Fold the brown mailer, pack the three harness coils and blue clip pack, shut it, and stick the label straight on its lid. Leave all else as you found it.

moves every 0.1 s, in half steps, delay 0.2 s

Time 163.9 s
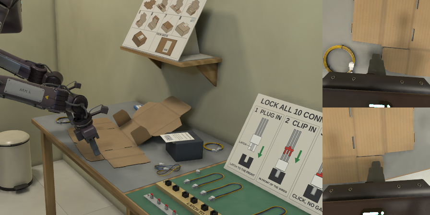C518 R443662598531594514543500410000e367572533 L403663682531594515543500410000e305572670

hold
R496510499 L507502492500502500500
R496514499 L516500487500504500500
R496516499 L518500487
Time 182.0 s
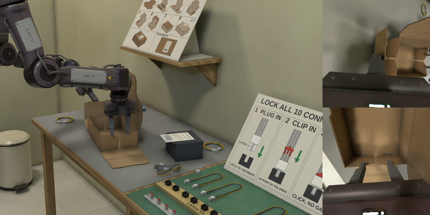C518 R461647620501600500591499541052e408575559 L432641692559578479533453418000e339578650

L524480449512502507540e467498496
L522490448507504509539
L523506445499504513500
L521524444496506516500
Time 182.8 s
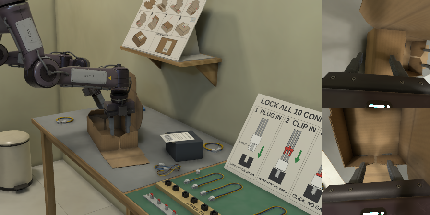C518 R461647620501600500591499541052e407575559 L439644672546587481535462414065e334578650

L508518479516502504500
L505520498529500507479
L503524510536498507500
L507528505535498503496
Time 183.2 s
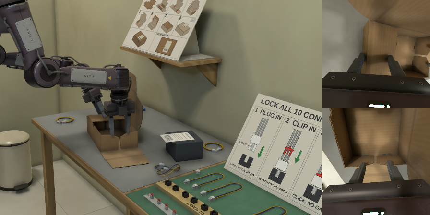C518 R461647620501600500591499541053e408574559 L439648668542590491536474410046e331578655

L507538505530498499500
L507544505524498494495
L508544507520500493500
L508540507515500493486
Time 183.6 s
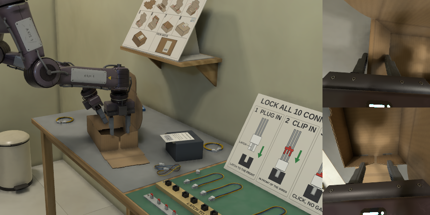C518 R461647620501600500591499541053e408575559 L440655670543589513538495408038e331578666

L504526512
L499512508501502498490
L498506512501500498490
L499504508498500499497
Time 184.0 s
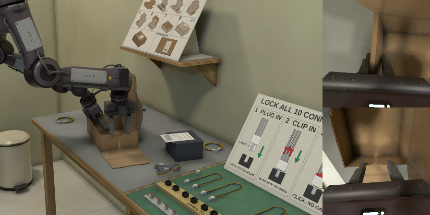C518 R461647620501600500591499541053e408574559 L440660672546587519538501407020e333578667

L499504508
hold
L500510506
L500516506
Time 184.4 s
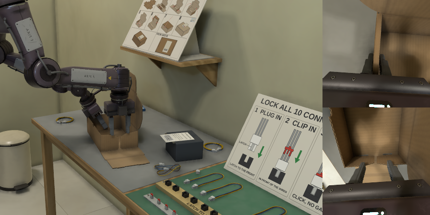C518 R461647620501600500591499541053e408575560 L440660672546587518537499407015e332578668

hold
L499514508502498501485
hold
hold
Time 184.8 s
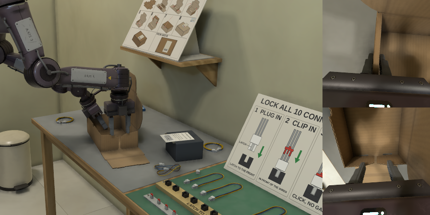C518 R461647620501600500591499541053e408574560 L440661673547587518537499407015e332578668

L500514506
hold
hold
L501530503501500498497
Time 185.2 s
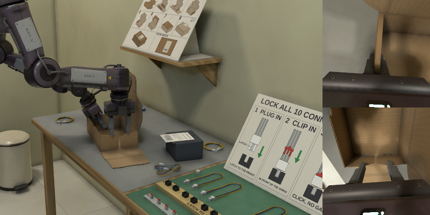C518 R461647620501600500591499541053e408574560 L440661673546587519538500407009e333578668

L501542503
L501546503
L501544503500500500510
L501542503500500500505
hold
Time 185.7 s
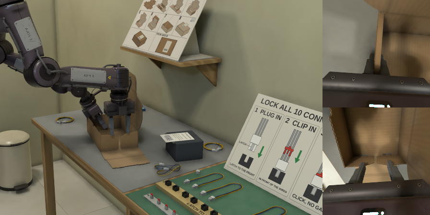C518 R461647620501600500591499541053e408574560 L440661673546587519538500407016e334578667

hold
hold
L505536504505500493500
hold
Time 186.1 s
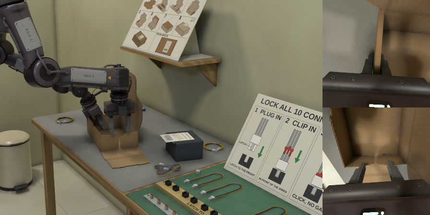C518 R461647620501600500591499541053e408574560 L440662673544588517538500407014e334578667

hold
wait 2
L503520503
L503508503505500493486
L503506503
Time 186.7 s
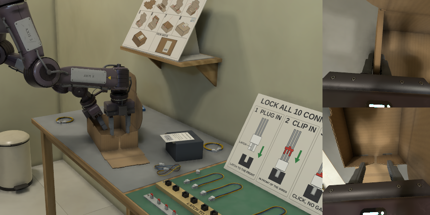C518 R461647620501600500591499541053e408574560 L440662673544588517538500407014e334578667

L503506503
hold
hold
hold
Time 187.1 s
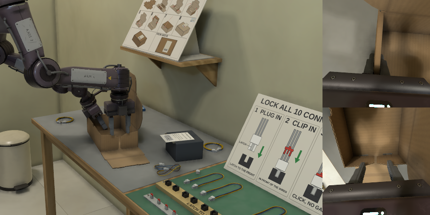C518 R461647620501600500591499541053e408575560 L440661673545587519538500407009e333578667

R496514499499502502495
R494494498
R494470493502502501489
R498462476505514498500
R501470458508530497490
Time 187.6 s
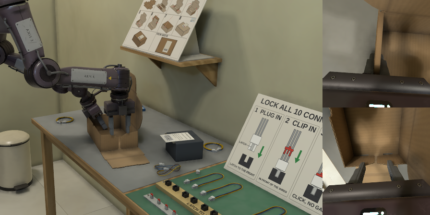C518 R461646620500600500591500540053e405576561 L440661673545587519537500407009e332578668

R506486445512542496500
R509498442515550495495
R512504440515554495500
R512506440513554494493
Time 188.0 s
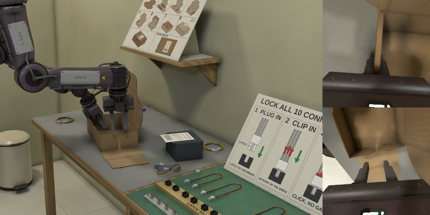C518 R461640611503600506598496521036e397577557 L440661673545587518537500407009e332578668

R516512446514552492500
R521518450515552493495
R527524452515554495500
R529528457515552495493
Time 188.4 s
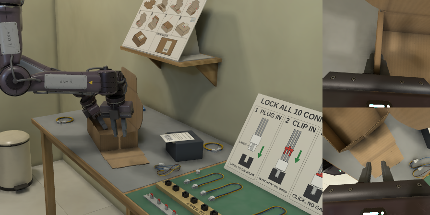C518 R465642597513598515596491474019e386577544 L440661673545587519537500407009e332578668

R529530457514552492500
R528530459514552492496
R528532461515554493500
R524538466515554493495
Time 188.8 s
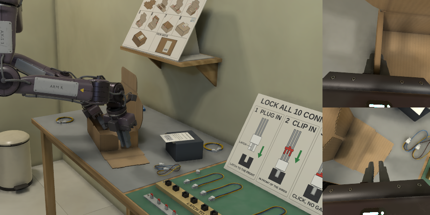C518 R471648588522596518581492441012e383576540 L440661673545587519537501407009e332578668

R515546478513552494500
R506552489513548494500
R501544498508530497500
R497528501
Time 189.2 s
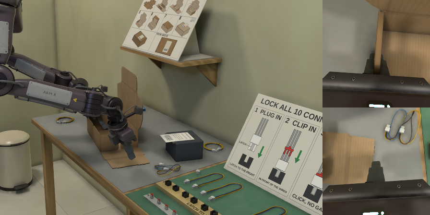C518 R477658580535592517546499411000e378577543 L440661673545587519537501407009e332578668

R499514504
R497504501501500498500
hold
R497502501
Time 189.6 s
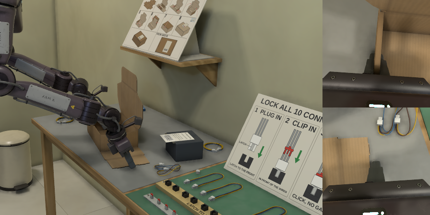C518 R477663580538591515538500407000e379577544 L440661673545587519537501407009e333578668

R497502503
R494500511
R491498518
R492498516
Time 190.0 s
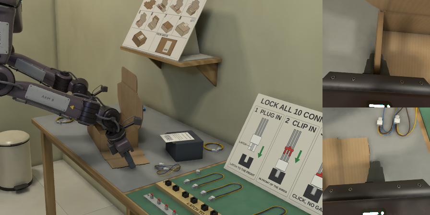C518 R477663581538591515537500407000e378577544 L440661673545587519537501407009e333578668

R496498509
R496494509507500505500
R496486511516500508500
R495478513524498509500
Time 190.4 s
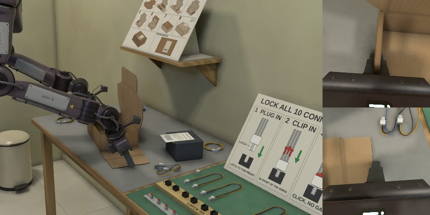C518 R476663582537591516537502407000e378577544 L440661673545587519537501407009e333578668

R492474516528498511500
R490470520532498512500
R488470525536498513500
R487474529536500513500e526506533
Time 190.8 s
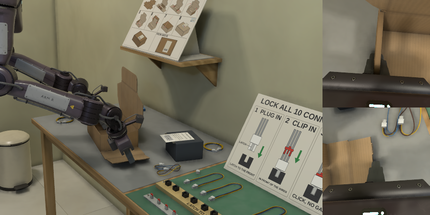C518 R476657583530589534536523410000e379578549 L440661673545587519538501407009e333578668

R485478533536498513500
R481480540529498513500
R478480547521498508500
R475472555515502499500
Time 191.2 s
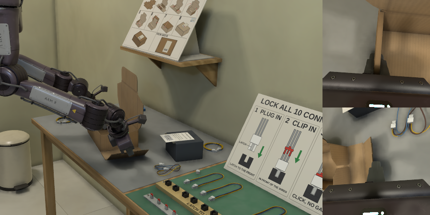C518 R474651588523581555533547418000e384579554 L440661673545587519538501407009e333578668

R476462557509506493520
R483450551500504489500
R483454549492502493540
R484462547488500493540
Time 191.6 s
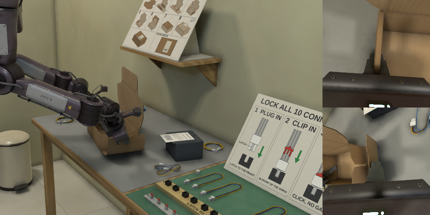C518 R470643599527577558532550420000e376578560 L440661673545587519538501408009e333578668

R484470547483498494540
R482478549484498498536
R480488552489498502526
R477506555493496508500
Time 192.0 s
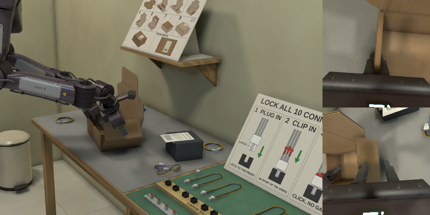C518 R466637609529582550534539415053e368577563 L440661673545587519538501408009e333578667

R476522553493494512500
R474538535494494511500
R473548513496496509495
R473540515498498506500
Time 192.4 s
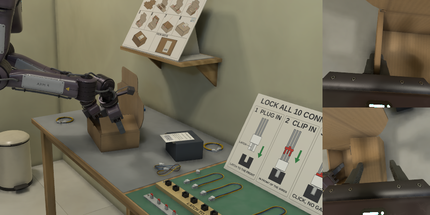C518 R461641620521586546535537414065e369577564 L440661673545587519538500407009e333578668

R480524525496500500485
R492518516486500492500
R501520503473500486494
R504524500469502480500
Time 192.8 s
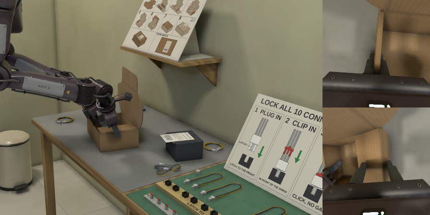C518 R458647623521588542535533412050e369577561 L440661673545587518537500407009e333578668

R506530500472502477497
R506536500479502477500
R506540500487502478496
R507538498493500480500
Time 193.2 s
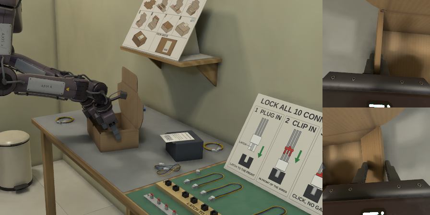C518 R459652623534591524537511408042e376578551 L440661673545587519538501407009e333578668

R508538497496500483490
R510524491497500490485
R506514489501498498490
R507508488500500500488
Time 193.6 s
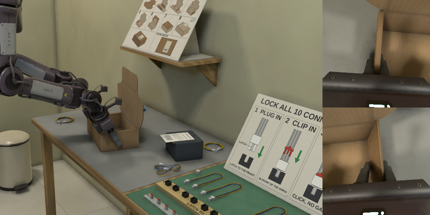C518 R461659622547586518537500407026e381578549 L440661673545587519538501407009e333578668

R508506486
hold
R505508491 L500508500501500496500
R505512493
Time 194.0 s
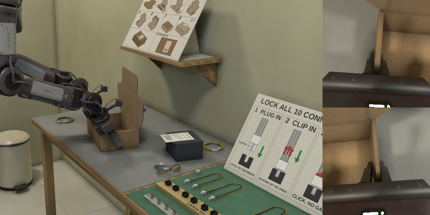C518 R461660621546587519538500407016e381578548 L440661673545587519538500407009e333578668

R505516493
R505518493
R505516493500500500492
R505516493500500500492
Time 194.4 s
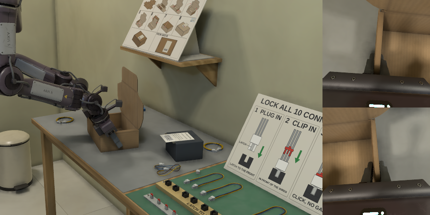C518 R461660621547587518537500407015e381578548 L440661673545587519538500407009e333578667

R505516493500500500492
hold
R503514497501498498495
R503514497501500498495
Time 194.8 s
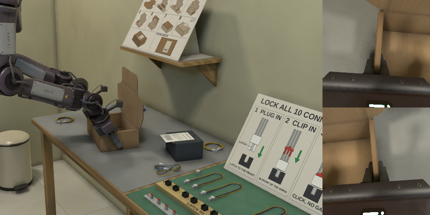C518 R461660620546587518537500407010e381578549 L440661673545587519538500407009e333578668

R503514499501500496495
hold
hold
R503530499503500497506
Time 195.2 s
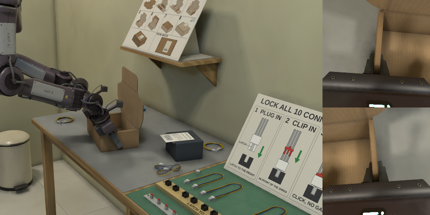C518 R461661620546587518537500407009e382578548 L440661673545587519538500407009e333578667

R502542501
R502544501
R500544500501500498510
R501540498501500498504 L504508500
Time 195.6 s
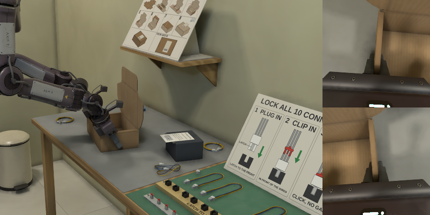C518 R461661620546587519537500407010e382578549 L440661673545587519538500408009e333578667

hold
hold
R504534500
hold
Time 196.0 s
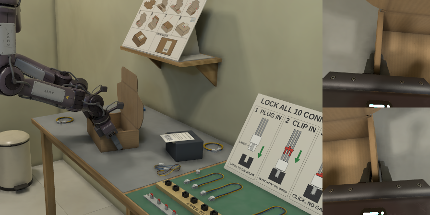C518 R461662620544588518537501407019e382578550 L440661673545587519538500408009e333578667

R504534500
hold
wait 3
R504512500501500492540 L504502501501502496540
R504494500501500492540 L506496502501502496540
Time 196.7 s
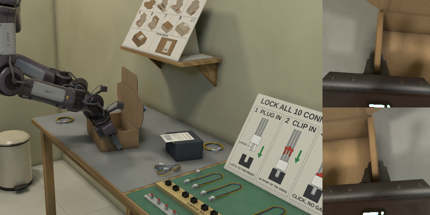C518 R461662620543588518538501407014e382578550 L440661673545587519538500408009e333578667

R504482500503502493540 L506486502501502496540
R503472499503502493540 L502474501501502496540
R498462499502500494540 L498462499501500496540
R496458500501500496526 L496460500501500498528
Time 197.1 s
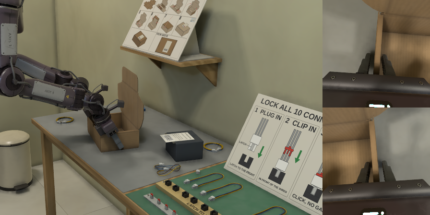C518 R462659620545587518537500407044e381578548 L441659674546587519537500407042e331579668

R497472501 L496474499
R500492500500500500500 L500492500
hold
hold
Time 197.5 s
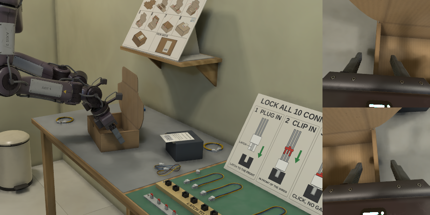C518 R461653620546587519537500407070e380577546 L440653674546587519537500407070e329578669

hold
hold
hold
hold
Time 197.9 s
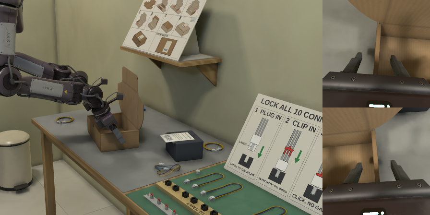C518 R462653620546587519537500407070e380577546 L441653674546587519537500407070e329578669

hold
R502502501 L498500499
hold
hold
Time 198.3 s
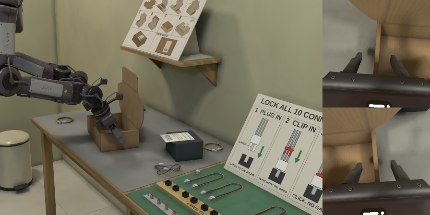C518 R462653620546587519537500407070e380577546 L440653674546587519537500407070e329578669

hold
R498462499500500500490 L496464500500500500490
R498426495 L495428502
R491418477499498504500 L481418512499498504500
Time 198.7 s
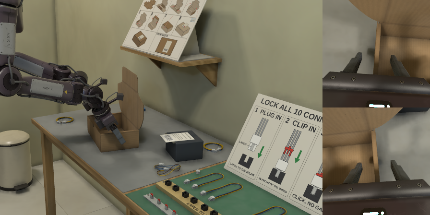C518 R462652620546587518537500407070e380578546 L440652674546587519537500407070e329578669

R485428454496496509500 L461426524496496509500
R483452427494496511500 L436452538494496511500
R478478406495496509500 L418478552495496509500
R474492398496496509500 L410492558496496509500
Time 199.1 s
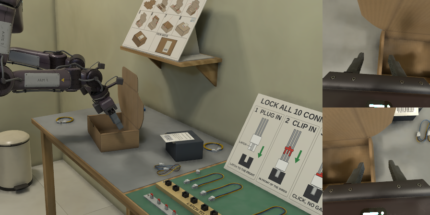C518 R460635611541589517539500408060e374575538 L432635679541589517539500408060e319576670

R473496396496496511500 L410494558496496511500
R475496396496496511500 L412496558496496511500
R479498404495496509500 L417498554496496509500
R486500441496498505500 L449498532497496507500
